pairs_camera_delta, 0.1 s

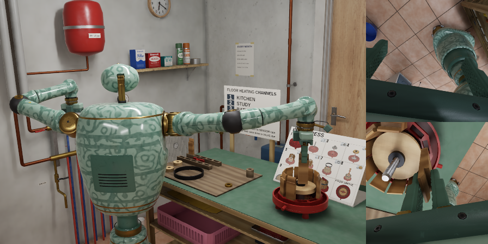R 484 149 1425, 3 98 20, -20 20 -96, 13. L -605 16 1975, 3 98 21, 99 -1 -12, 110. Base. Camera 714, -3 -98 -21

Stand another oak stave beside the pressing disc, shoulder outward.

R: position x=+1 y=+35 z=+8 rotation rx=-0.1 ry=+0.0 rz=-0.1 grip=-13 | L: position x=+0 y=+0 z=+0 | base forward=+0 left=+0 turn_left=+0.0
